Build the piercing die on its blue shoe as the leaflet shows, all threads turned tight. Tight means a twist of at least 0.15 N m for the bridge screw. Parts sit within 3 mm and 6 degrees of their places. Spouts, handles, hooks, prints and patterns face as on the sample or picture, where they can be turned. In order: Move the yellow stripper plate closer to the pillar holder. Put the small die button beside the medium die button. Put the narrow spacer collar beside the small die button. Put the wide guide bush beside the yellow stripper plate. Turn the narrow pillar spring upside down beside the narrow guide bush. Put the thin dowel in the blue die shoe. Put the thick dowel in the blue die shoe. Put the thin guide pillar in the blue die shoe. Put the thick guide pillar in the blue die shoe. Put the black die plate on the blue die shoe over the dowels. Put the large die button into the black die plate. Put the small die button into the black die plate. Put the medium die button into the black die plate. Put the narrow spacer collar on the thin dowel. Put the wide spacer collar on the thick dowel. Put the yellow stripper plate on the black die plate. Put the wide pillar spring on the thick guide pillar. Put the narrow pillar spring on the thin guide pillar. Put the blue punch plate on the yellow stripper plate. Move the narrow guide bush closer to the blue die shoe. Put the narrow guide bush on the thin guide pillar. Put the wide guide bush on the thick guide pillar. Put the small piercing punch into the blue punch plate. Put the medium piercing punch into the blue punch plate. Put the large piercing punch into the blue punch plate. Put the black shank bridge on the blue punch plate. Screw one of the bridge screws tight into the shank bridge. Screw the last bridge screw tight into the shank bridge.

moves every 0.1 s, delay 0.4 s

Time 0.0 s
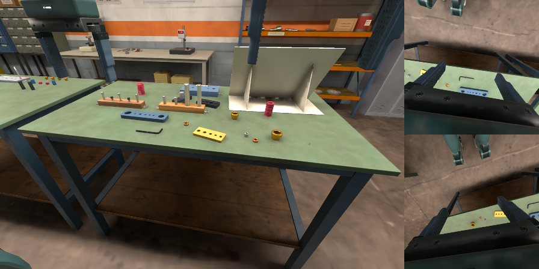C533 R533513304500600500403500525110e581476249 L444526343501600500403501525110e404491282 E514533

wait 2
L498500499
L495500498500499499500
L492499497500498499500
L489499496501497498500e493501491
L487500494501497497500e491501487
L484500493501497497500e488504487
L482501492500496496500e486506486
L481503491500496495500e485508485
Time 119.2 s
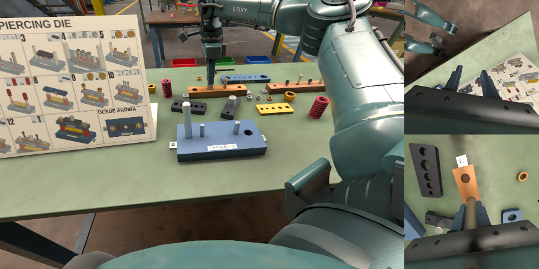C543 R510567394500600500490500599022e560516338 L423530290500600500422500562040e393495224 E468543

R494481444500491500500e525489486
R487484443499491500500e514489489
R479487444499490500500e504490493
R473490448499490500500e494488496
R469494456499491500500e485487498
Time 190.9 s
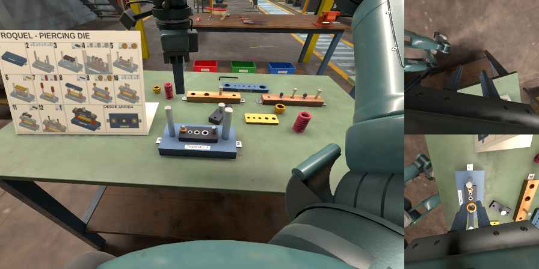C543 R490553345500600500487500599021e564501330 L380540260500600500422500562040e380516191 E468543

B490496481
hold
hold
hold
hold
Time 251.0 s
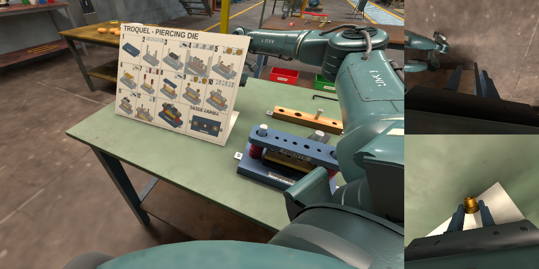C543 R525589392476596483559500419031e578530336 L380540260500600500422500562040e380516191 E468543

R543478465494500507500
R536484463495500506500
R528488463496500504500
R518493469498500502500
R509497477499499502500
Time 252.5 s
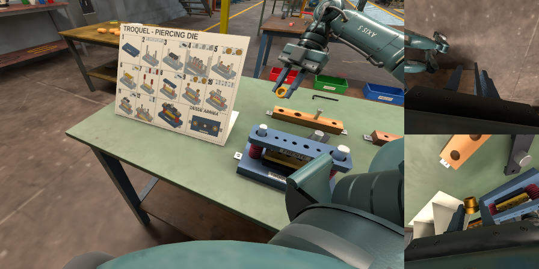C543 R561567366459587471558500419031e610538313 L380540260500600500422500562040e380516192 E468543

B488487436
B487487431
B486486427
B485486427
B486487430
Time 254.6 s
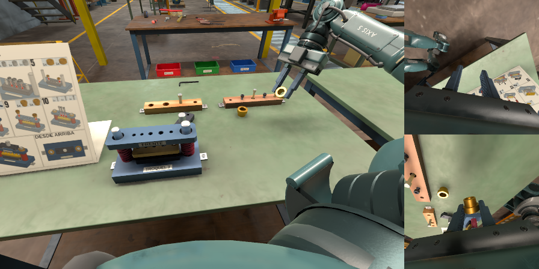C543 R561568366459587471558500419031e610538313 L380540260500600500422500562040e380516192 E468543

R457511468491490511500
R456514467490490511500
R457519468489490511500
R461524471489490510500
R472530478491493508500
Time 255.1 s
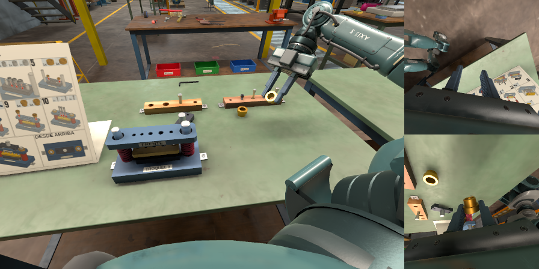C543 R544569353453576456568500427031e610538314 L380540260500600500422500562040e380516192 E468543

R483533487495496505500
R492530494498498502500e492500506
R497522498
R500511500
R501504500
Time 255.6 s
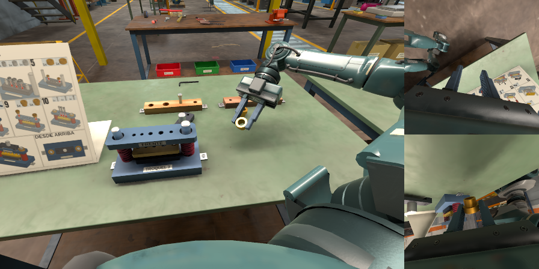C543 R526583339450559437578500438031e605539320 L380540260500600500422500562040e380516191 E468543

hold
hold
hold
hold
R500501500
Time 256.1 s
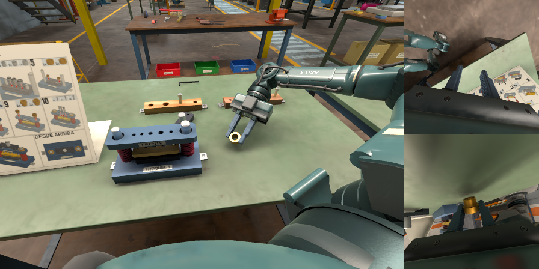C543 R526589339450559436579500438031e604539321 L380540260500600500422500562040e380516192 E468543

R500503500
R500504500
R500505500
R500505500
R500504500
R499504500
R500500500
hold
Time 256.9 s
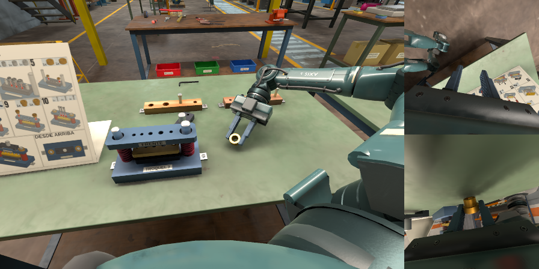C543 R526591339450559436579500438031e603540321 L380540260500600500422500562040e380516192 E468543

hold
hold
hold
hold
R499500500500500500518
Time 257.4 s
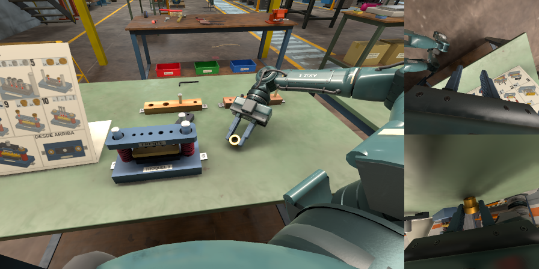C543 R526592339450559436579500438031e603540321 L380540260500600500422500562040e380516192 E468543

hold
hold
hold
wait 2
R501490500501498500500
R501481500502494499500
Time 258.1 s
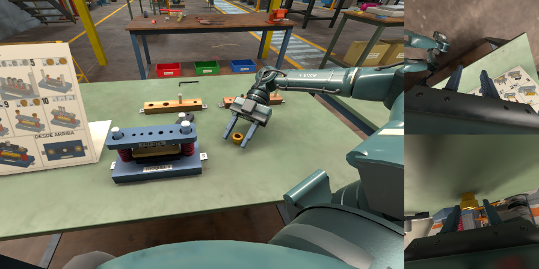C543 R525592339450559436579500438049e603540321 L380540260500600500422500562040e380516192 E468543

R503485499505484497500
R505495499509474495500
R506500500511468495500
R506500500512467496500
R506501501513467498500
R505501502513467500500e482488510
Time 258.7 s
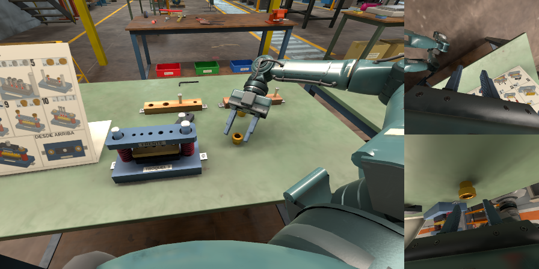C543 R527587339468566432591501458049e599537325 L380540260500600500422500562040e380516192 E468543

R504501503513467501500
R503500504513467503500
R502500504513467505500
R502501504512467506500
R501501504511467508500
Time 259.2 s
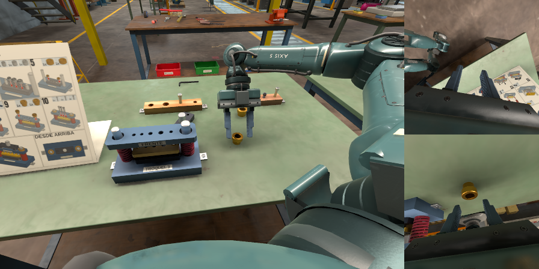C543 R530587339511583445598500521049e588531332 L380540260500600500422500562040e380516192 E468543

R500500504509468509500
R499500504508468510500
R498501504507467511500e513501492
R498500503505467512500e515502490
R497500502504468512500
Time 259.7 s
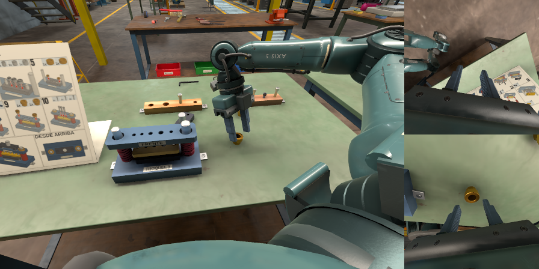C543 R531587342525594478566500575049e589530331 L380540260500600500422500562040e380516192 E468543

R497500502502470512500
R497501501501473511500
R498501500500479508500
R499500500499486506500
R499500500499493503500
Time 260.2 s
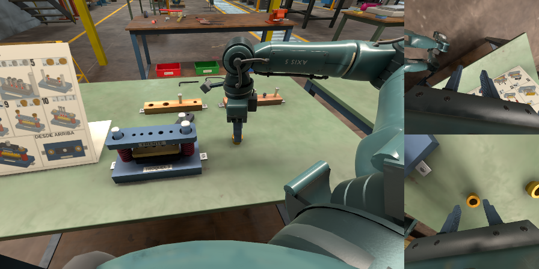C543 R529587343509600499511500599049e598533326 L380540260500600500422500562040e380516192 E468543

R499500500500498501500
hold
hold
R502505501
R504510503
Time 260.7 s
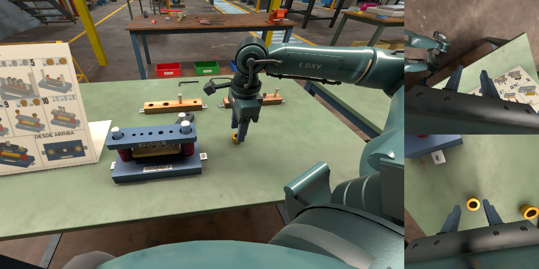C543 R528587343500600500487500599049e601535323 L380540260500600500422500562040e380516192 E468543

R503513502
R501513501500500500473
R500508500
R500503500
hold
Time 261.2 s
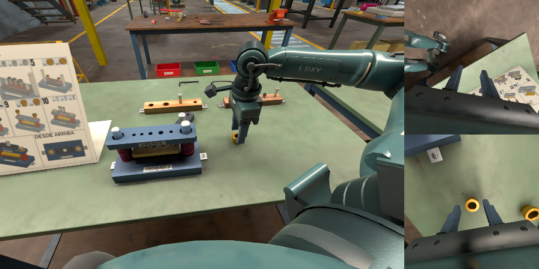C543 R529591344500600500487500599049e602536322 L380540260500600500422500562040e380516192 E468543

hold
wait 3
R499488501
R496474502
R487463504e487484509
R475458507e476477516
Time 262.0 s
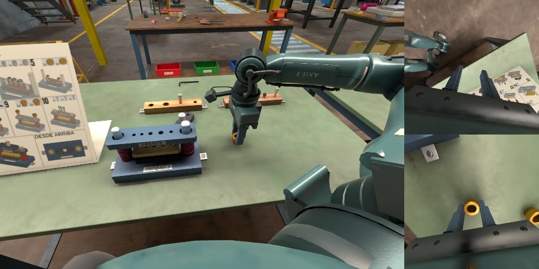C543 R529593344500600500487500599032e602536322 L380540260500600500422500562040e380516192 E468543

R462460506e465475521
R452466503e457475522
R447472499e452476520
R445476494e450477516
R445479490e449480512
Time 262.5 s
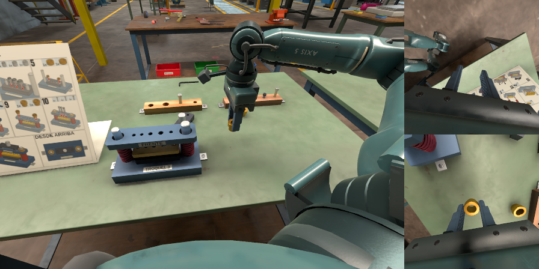C543 R521576346500600500487500599032e592527329 L380540260500600500422500562040e380516192 E468543

R445481487e448480507
R445483483
R445484480
R447486477
R450487474
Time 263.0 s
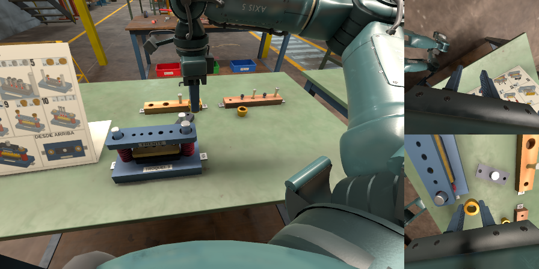C543 R492562343501600500487500599032e564515337 L380540260500600500422500562040e380516192 E468543

R457491472
R466496472
R478504479
R489510487e490499497
R497508494
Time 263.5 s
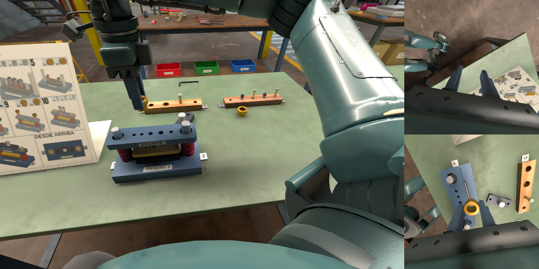C543 R463554331501600500487500599032e536508334 L380540260500600500422500562040e380516192 E468543

R500503498
R500500500
hold
R500500500
R500505500
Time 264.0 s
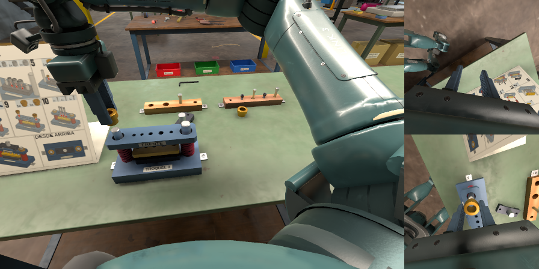C543 R455557322500600500487500599032e529508332 L380540260500600500422500562040e380516191 E468543

R500509499
R500507500
R500504500
R500504500
R500504500
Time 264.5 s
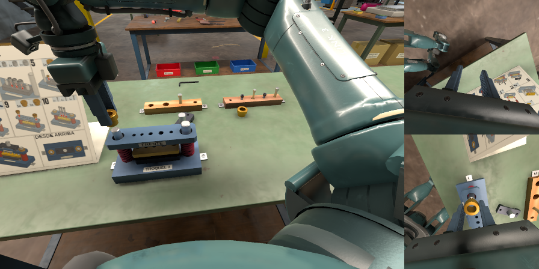C543 R455559322500600500487500599032e529509333 L380540260500600500422500562040e380516192 E468543

R500505500
R500505500
R500503500
hold
hold
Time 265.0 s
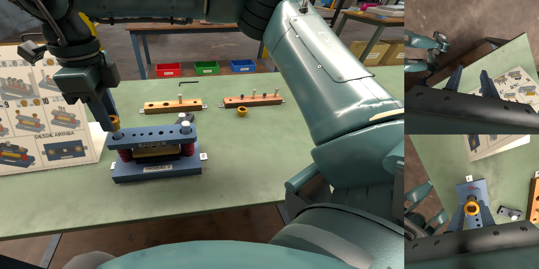C543 R455561322500600500487500599032e529510333 L380540260500600500422500562040e380516191 E468543

R499503500
R499507500
R499508500
R499507500
R499505500
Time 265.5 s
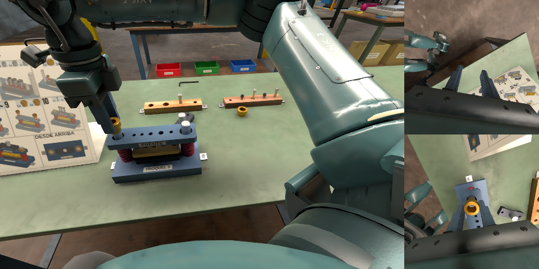C543 R455563322500600500487500599032e529511334 L380540260500600500422500562040e380516192 E468543

R499504500500499501500
R499505500500492501500
R499506500500485500500
R499506500500482500500
R499508500500482500500
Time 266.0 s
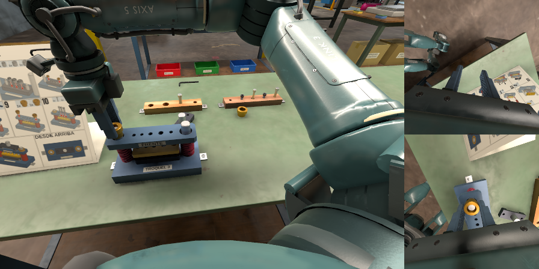C543 R455566322500600500487500599032e529512334 L380540260500600500422500562040e380516191 E468543

R499509500500481500500
R499511500500482500500
R500510500500489500500
hold
hold
